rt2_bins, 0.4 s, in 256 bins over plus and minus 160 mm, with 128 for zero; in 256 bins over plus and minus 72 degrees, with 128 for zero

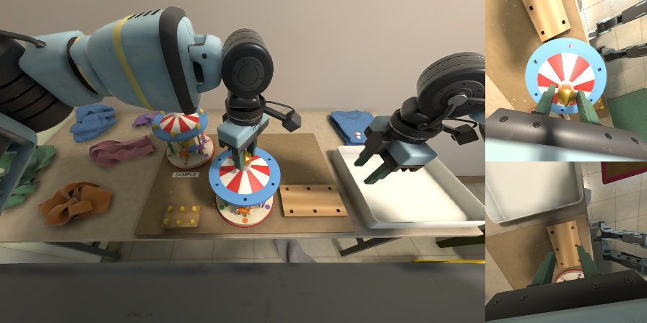R 403 -299 213, 0 0 -100, -100 -1 0, 43. L 427 -6 233, 0 -1 -100, -81 58 0, 41. Base. Head 0 51. Camera 176 0 535, 62 0 -78, 0 -100 0

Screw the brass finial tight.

0 128 128 128 128 128 128 156 128 128 128 128 128 136 219 128 128 128 128 128
